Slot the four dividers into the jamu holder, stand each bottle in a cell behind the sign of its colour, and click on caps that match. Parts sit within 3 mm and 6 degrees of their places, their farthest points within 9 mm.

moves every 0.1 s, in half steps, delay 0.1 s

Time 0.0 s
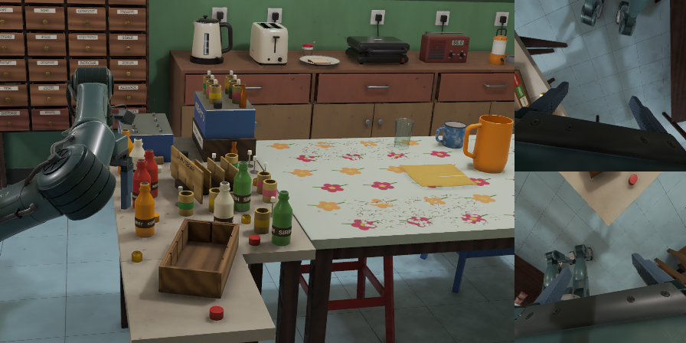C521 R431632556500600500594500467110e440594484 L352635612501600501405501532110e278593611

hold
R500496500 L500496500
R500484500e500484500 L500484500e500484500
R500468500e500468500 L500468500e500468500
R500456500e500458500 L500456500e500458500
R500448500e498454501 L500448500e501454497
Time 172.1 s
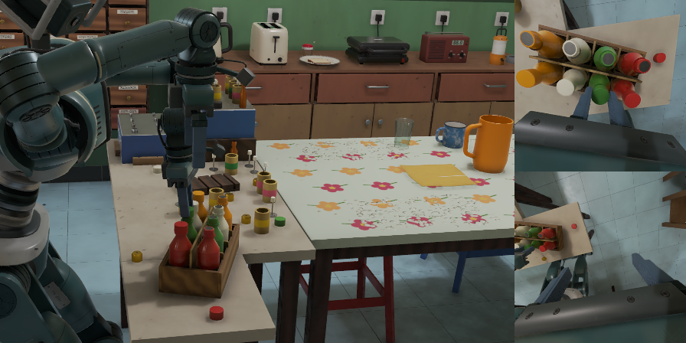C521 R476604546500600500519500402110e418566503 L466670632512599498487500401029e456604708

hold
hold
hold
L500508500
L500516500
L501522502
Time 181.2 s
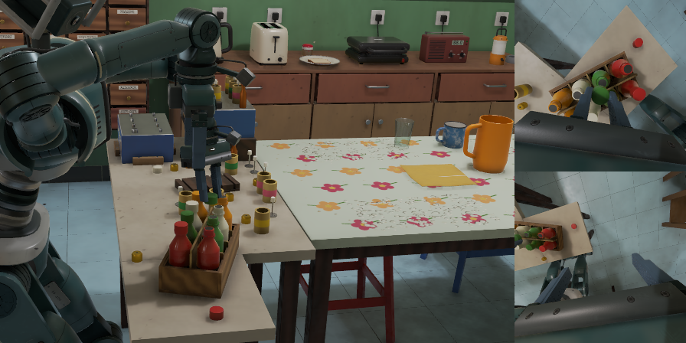C521 R476604546500600500519500402110e418566502 L480661634515597484427500432029e453601716

L500506500499500498500
hold
hold
L505506496
L508512490e506500489
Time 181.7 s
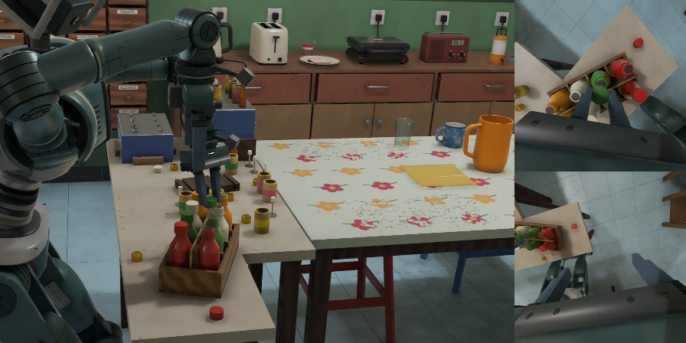C521 R476604546500600500519500402110e418566502 L480663633516597483427500432029e453603716

L509518487
L509518487
L505518491
L501516497
L500516500
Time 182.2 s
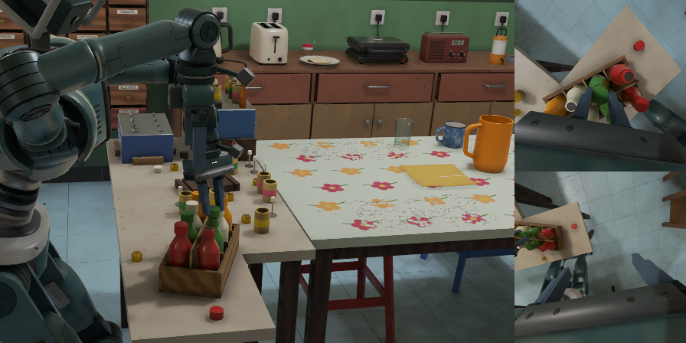C521 R476604546500600500519500402110e418566502 L482667630516597483427500432029e455604712

L500516500
L500516500
L500514500
L500510500
hold
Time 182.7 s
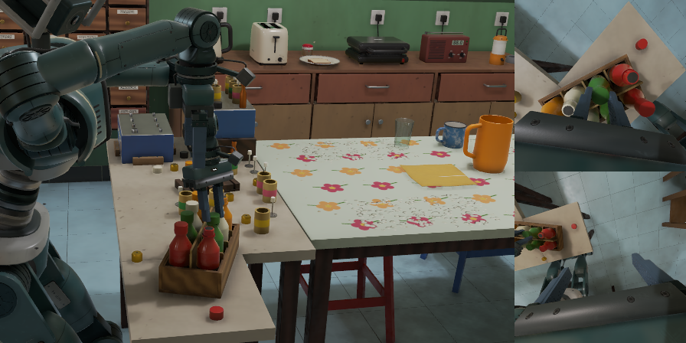C521 R476604546500600500519500402110e418566502 L482671630516597483427500432029e455607712

hold
L500510500
L500516500
L499520503
L499524503
L499526503
L499524503
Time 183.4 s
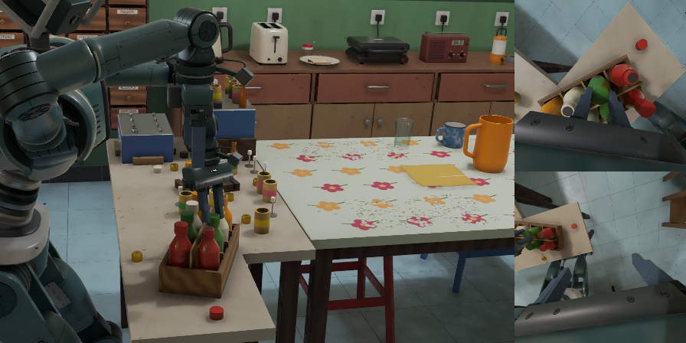C521 R475604546500600500519500402110e418566502 L482672630517597483427500432029e455607712

L499514503
L499506503
L501502502
hold
hold
hold
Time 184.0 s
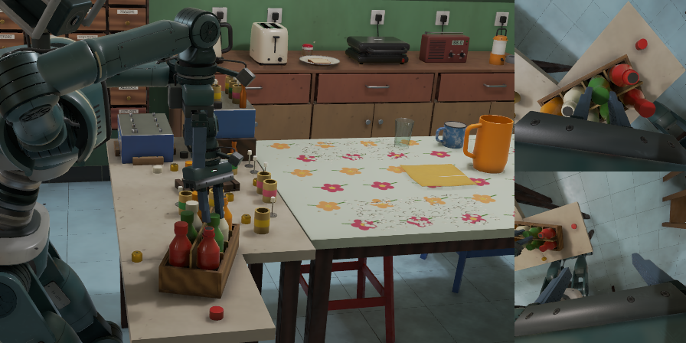C521 R476604546500600500519500402110e418566502 L482672630516597483427500432029e455607712

L500502500500500500512
hold
hold
L501500502502500499500
L500498500
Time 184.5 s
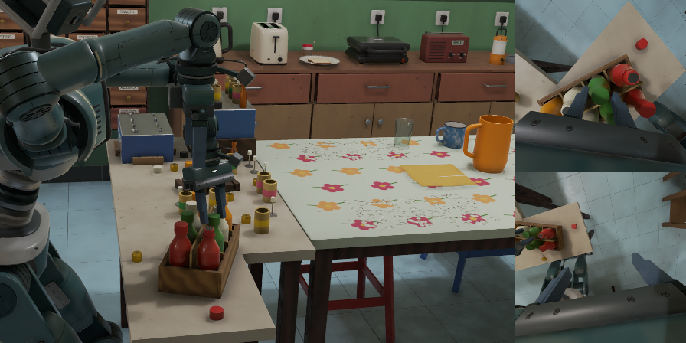C521 R476604546500600500519500402110e418566502 L482672630516597483427500432041e455608712

L500488500
L499474503
L498460510
L494454520501498502500
L485464549501494502500
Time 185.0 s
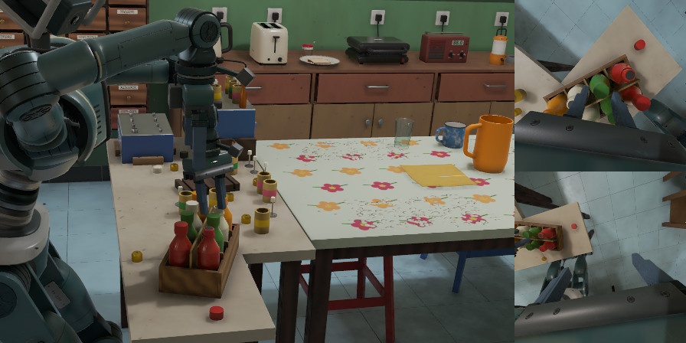C521 R476604546500600500519500402110e418566502 L481665632516597483427500432041e454605713

L475478575501490502500
L471488595503488503500e450482578
L468496603504488505503
L467502606504488505500
L466506606502488504500
